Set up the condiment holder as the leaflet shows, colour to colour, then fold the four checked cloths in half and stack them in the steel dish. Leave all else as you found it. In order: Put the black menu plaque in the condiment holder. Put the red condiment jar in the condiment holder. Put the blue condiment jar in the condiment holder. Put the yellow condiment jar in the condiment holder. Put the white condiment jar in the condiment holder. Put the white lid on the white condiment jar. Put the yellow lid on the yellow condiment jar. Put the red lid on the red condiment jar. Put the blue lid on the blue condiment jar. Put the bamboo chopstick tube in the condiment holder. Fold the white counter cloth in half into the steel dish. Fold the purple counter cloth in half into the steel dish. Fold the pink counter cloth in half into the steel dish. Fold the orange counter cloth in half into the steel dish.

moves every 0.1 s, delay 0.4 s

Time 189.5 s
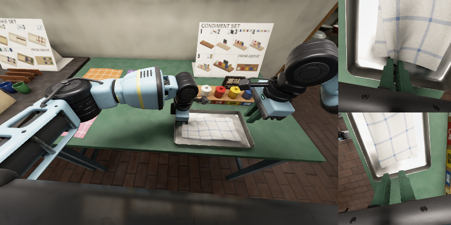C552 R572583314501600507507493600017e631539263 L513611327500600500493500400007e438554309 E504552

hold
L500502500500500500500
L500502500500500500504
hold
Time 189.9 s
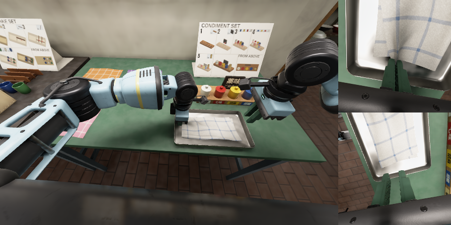C552 R572583314501600507507493600017e631539263 L513611327500600500493500400002e437554309 E504552

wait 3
L500499500
L499497499
L500495498
L500493498
L500492498
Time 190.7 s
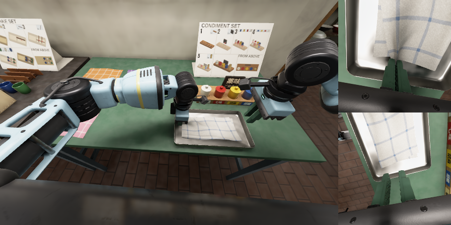C552 R572583314501600507507493600017e631539263 L513611327500600500493500400002e437554309 E504552

L500492498
L500492498
L499493498
L499496499
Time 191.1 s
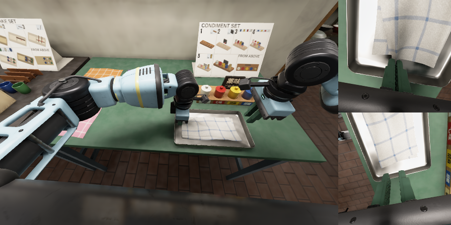C552 R572583314501600507507493600017e631539263 L513609326500600500493500400002e437553309 E504552

hold
hold
L501498499
L502495497
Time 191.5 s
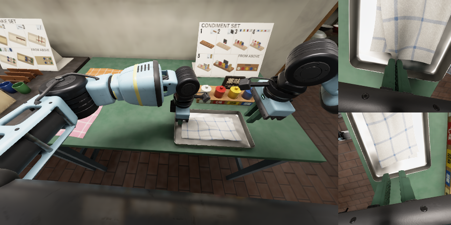C552 R572583314501600507507493600017e631539263 L512606325500600500493500400002e437551309 E504552

L502491496
L502488495
L503487495
L503488496
L503488496
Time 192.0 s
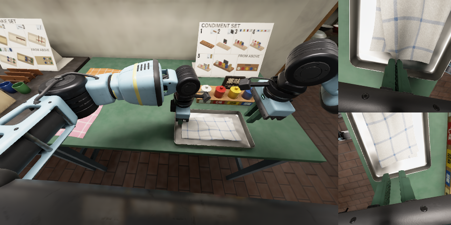C552 R572583314501600507507493600017e631539263 L512605325500600500493500400002e437551309 E504552

L503488496
L502490497
L501492498
hold
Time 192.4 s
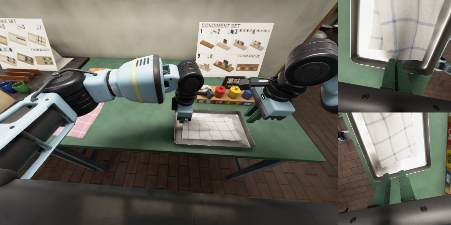C552 R572583314501600507507493600017e631539263 L514600323500600500493500400002e438548310 E504552

hold
hold
hold
hold
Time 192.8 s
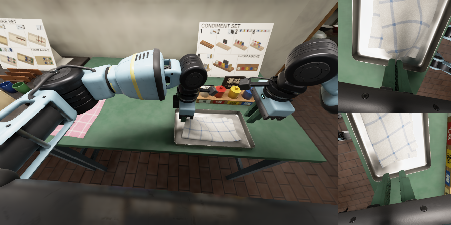C552 R572583314501600507507493600017e631539263 L515595321500600500493500400002e438546310 E504552

L501502501
L501503503
L501505505
L501507506
L501508507
L501508507
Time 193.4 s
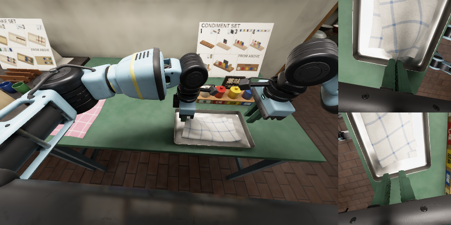C552 R572583314501600507507493600017e631539263 L515595321500600500493500400002e439546310 E504552

L500508507
L500508506
L499508506
L499508505
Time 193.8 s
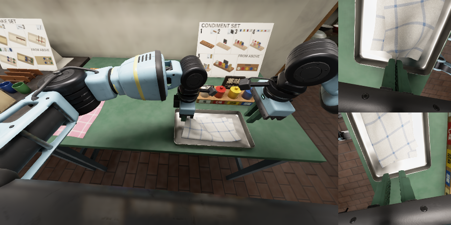C552 R572583314501600507507493600017e631539263 L515597323500600500493500400002e439548310 E504552

L499509505
L499509505
L498509505e499500500
L498509504
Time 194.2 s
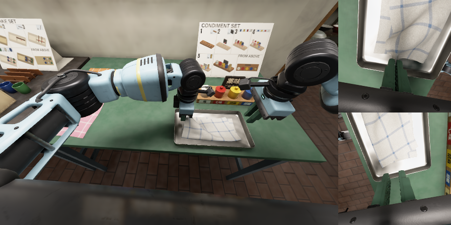C552 R572583314501600507507493600017e631539263 L515601326500600500493500400002e440549309 E504552

L498509504
L498509503
L499508502
L499506502
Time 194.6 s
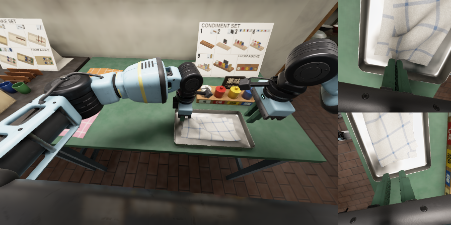C552 R572583314501600507507493600017e631539263 L515605329500600500493500400002e440551309 E504552

hold
hold
hold
R498505504
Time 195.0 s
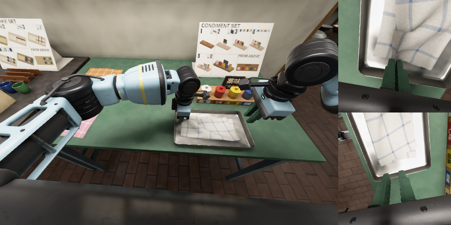C552 R572583314501600507507493600017e631539263 L514609330500600500493500400002e440552309 E504552

R496510509499500500500
R493516514498500500500
R492520517498500501500
R491522518497500501500
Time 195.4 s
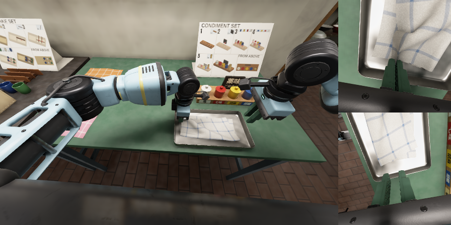C552 R572583314501600507507493600017e631539263 L514609330500600500493500400002e440553309 E504552

R491522519
R490522519498500500500
R491522517498500500500
R494524513
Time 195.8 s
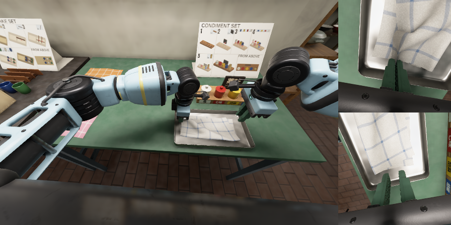C552 R570590320500600504507496600017e628542268 L514609330500600500493500400002e440553309 E504552

R496525508499500500500
R498522504
R499517501
R500512500 L500502500
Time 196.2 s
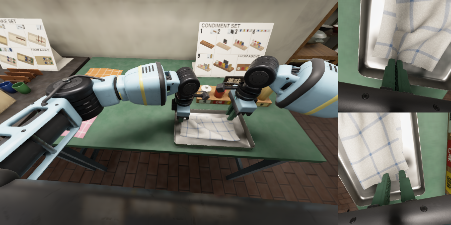C552 R566600328500600501507499600017e622547275 L514609330500600500493500400002e440553309 E504552

R500508500 L500504500
R500506500 L500505500
R500505500 L500505500
hold
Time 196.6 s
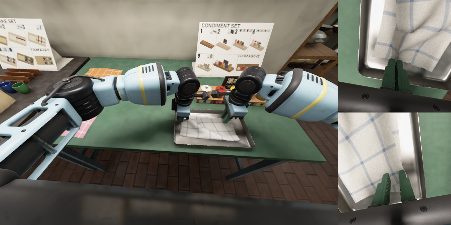C552 R565609329500600499507501600017e620551276 L514609330500600500493500400002e440553309 E504552

hold
hold
R501501499
R503501499
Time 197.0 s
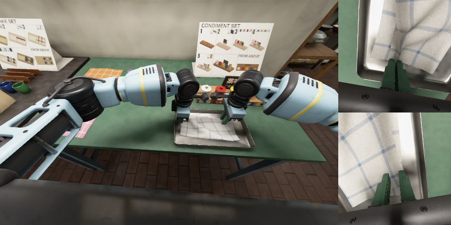C552 R565611330500600500507500600017e620552276 L514611331500600500493500400002e440553309 E504552

R505501499
R505501499
R505501499
R505501499
R506501499
R505501500
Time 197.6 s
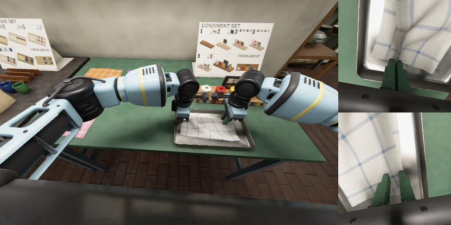C552 R566611329500600500507500600017e620552276 L514611330500600500493500400002e440553309 E504552

R503501500
hold
hold
hold
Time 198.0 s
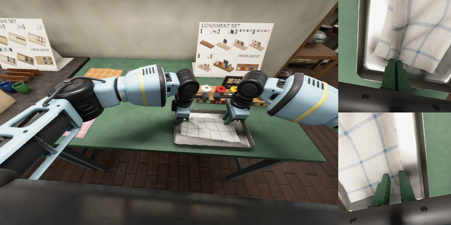C552 R568611329500600500507500600017e621552274 L514611331500600500493500400002e440553309 E504552

R503501500
R505501499
R505501499
R505501499
R505501499
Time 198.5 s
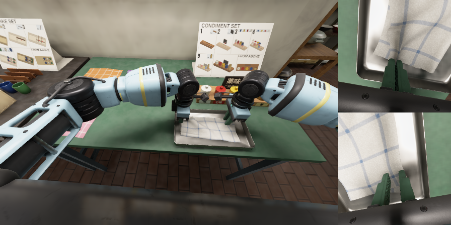C552 R569611329500600500507500600017e622552274 L514611331500600500493500400002e440553309 E504552

R505501499e503497497
R505501499e502497498
R505501500e502499498
R505501499e503499497
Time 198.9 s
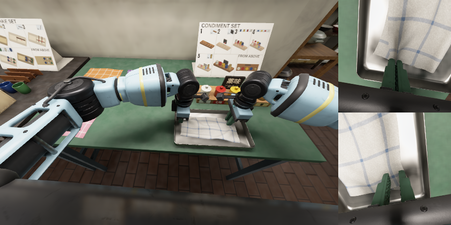C552 R571611328500600500507500600017e623552273 L514611330500600500493500400002e440553309 E504552

R505501499
R504501500
hold
hold
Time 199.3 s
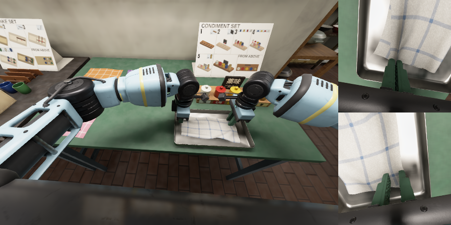C552 R572611328500600500507500600017e624551272 L514611331500600500493500400002e440554309 E504552

hold
R500500500 L499501500
R500498500
R500495501
R500493501 L500501500500499500511
R500491501 L500501502
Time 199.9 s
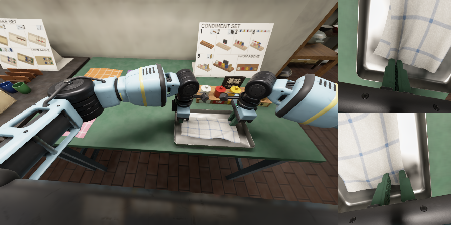C552 R574611328500600500507500600017e625551271 L514611331500600500493500400002e440554309 E504552

R500489500 L500500505500500500513
R500487500 L500500505
R500486500 L500501504500500500506
R500486500 L501501504
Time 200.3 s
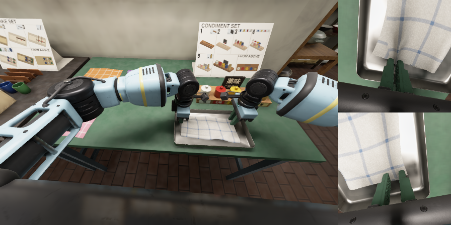C552 R574609328500600500507500600017e625550271 L514611331500600500494500400012e440554309 E504552

R500487500 L501501504500500500505
R500488501 L500501503
R500488500 L500500503
R500489500 L500498502
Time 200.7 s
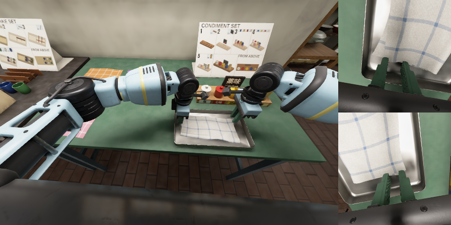C552 R574603328500600500507500600017e625548271 L514611332500600500494500400025e440553309 E504552

R500491500 L500496501
R500491501 L500489500
R500490500 L500482500
R500489500 L500471500
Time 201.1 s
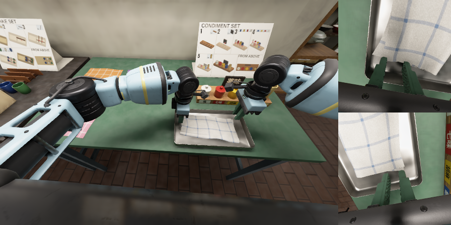C552 R574598328500600500507500600017e625546271 L514611334500600500494500400030e441553309 E504552

R500487500 L500463500
R500483500 L500460500e500476502
R500479500e499488502 L500461500
R500480500 L500465500
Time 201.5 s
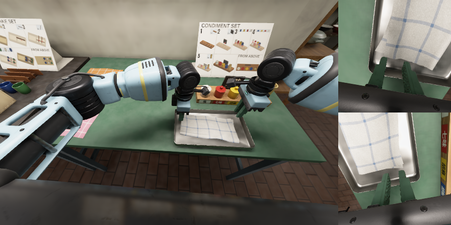C552 R574593328500600500507500600017e625545271 L514605334500600500494500400030e441551309 E504552

R500483500 L500471500
R500490500 L500483500
hold
L500500500
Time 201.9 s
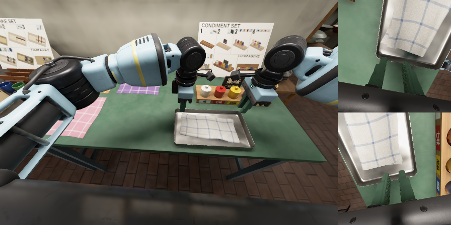C552 R574587328500600500507500600017e625541272 L514590334500600500494500400030e441542310 E504552

R500500501
B501500500
R500500500 B506502500
B517507500
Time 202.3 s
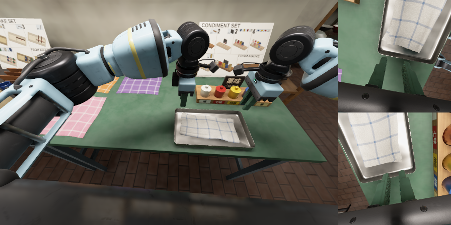C552 R574582327500600500507500600017e625539272 L514582334500600500494500400030e441538310 E504552

B529512500
B540517499
B549521499
B555523499
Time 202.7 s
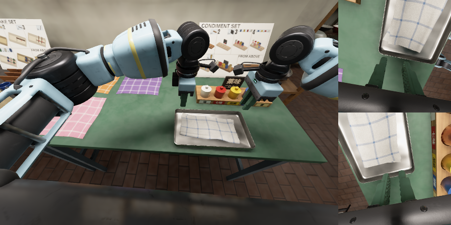C552 R574582328500600500507500600017e624539273 L514581334500600500494500400030e441538310 E504552

B558524500
B558524500
B556524499
B552522499
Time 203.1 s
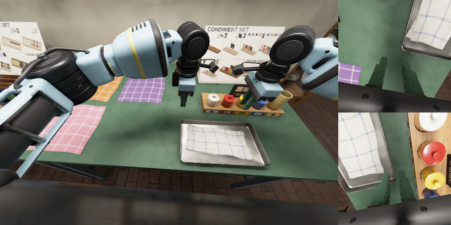C552 R574582328500600500507500600017e626539269 L514581334500600500494500400030e442538307 E504552

B546519500
B536515500
B525510500
B513506500
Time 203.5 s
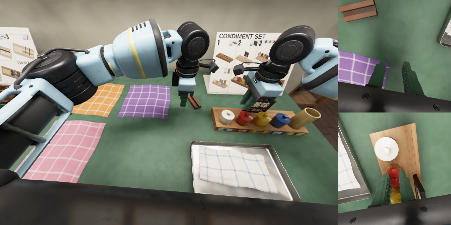C552 R574582328500600500507500600017e626539269 L514582333500600500494500400030e442538306 E504552

hold
L501499498
hold
hold
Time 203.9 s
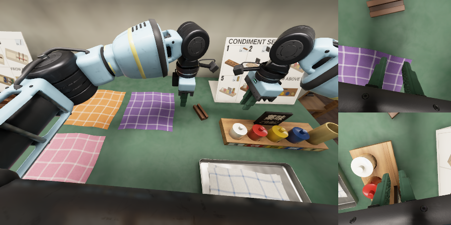C552 R574582327500600500507501600017e625539270 L514582333500600499494499400030e442538308 E504552

hold
hold
hold
hold
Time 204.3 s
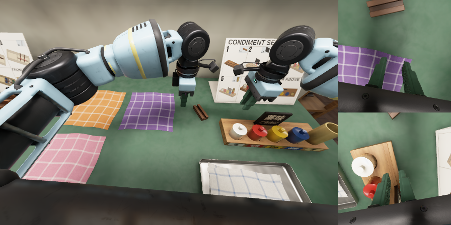C552 R574582328500600500507500600017e625539272 L514581334500600500494500400030e441538310 E504552

R491501503 L492501502
R481503506500500500504 L483503505
R470504509 L473505508
R463505510 L467506510500500500503
R459506511 L464506511
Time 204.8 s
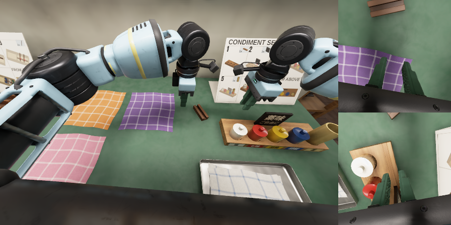C552 R573582328500600500507500600017e625539272 L514582334500600500494500400030e441538310 E504552

R458507512500500500505e470500524 L463506511
R459506512 L463506511
R459505512 L463506511e471501495
R459506512 L463506510e472501494
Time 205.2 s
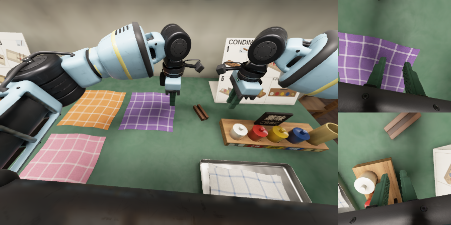C552 R560584332500600500507500600021e617540280 L502584337500600500494500400033e432540310 E504552

R459506512501500500505 L464506510500500500503e473503493
R459506512 L464506511e475502493
R459506511 L464506511
R459506511 L463506511
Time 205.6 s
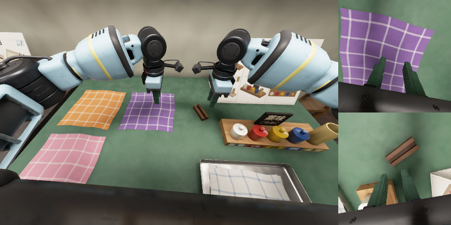C552 R542586337500600499507501600026e604540290 L486586342500600500494500400033e419542308 E504552

R459506512500500501505 L463506511
R459506512 L465508510
R461508511 L468510509
R469517508e466503504 L474518507
